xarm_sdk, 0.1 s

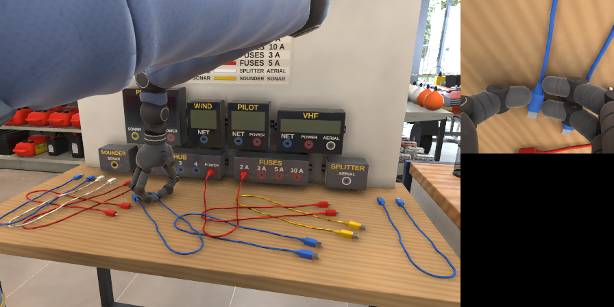R 735 -73 6, 6 8 -100, -84 54 0, 10, tips 0 -18 159, 15 15 161, -15 15 161. Base. Camera -103 -538 413, 93 26 -28, 27 -96 0
arm.set_servo_cartesian([734.6, -72.7, 5.6, -179.8, 5.7, -122.4])
arm.set_gripper_position(59)
arm.move_thumb(0.0, -18.1, 159.2)
arm.move_index(15.2, 14.5, 160.6)
arm.move_middle(-15.2, 15.3, 160.7)
base.move(0.0, 0.0, 0.0)

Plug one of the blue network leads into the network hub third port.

arm.set_servo_cartesian([734.2, -72.5, 5.1, -179.8, 5.7, -122.3])
arm.set_gripper_position(0)
arm.move_thumb(0.0, -14.1, 156.2)
arm.move_index(15.2, 10.5, 158.6)
arm.move_middle(-15.2, 11.3, 158.7)
